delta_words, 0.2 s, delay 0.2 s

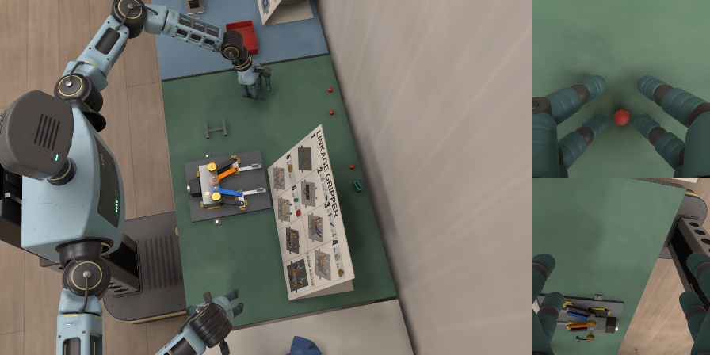R -146 1182 116, -9 96 25, -94 0 -35, 103, tips 19 -60 131, 19 59 131, -19 60 131, -19 -60 131. L -38 1332 836, 38 91 -18, -44 0 -90, 24, tips 19 20 131, 19 -20 131, -19 -20 131, -19 20 131. Base. Camera 1371, -1 93 37, 100 2 0

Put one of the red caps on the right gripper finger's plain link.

R right 0 open 1t500500500i500501500m500501500r500500500 L down 17 tipaway 0i500500500m500500500r500500500 B500500500
